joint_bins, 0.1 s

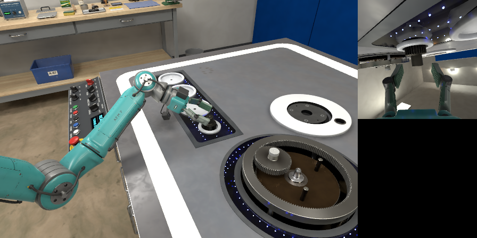R joints 12 31 84 -53 -79 -118, 980 -335 64, 24 -86 -46, 97 21 10, 62. Camera 322 -559 538, 73 37 -58, 42 -91 -5

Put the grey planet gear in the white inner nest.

129 132 130 133 118 142 166
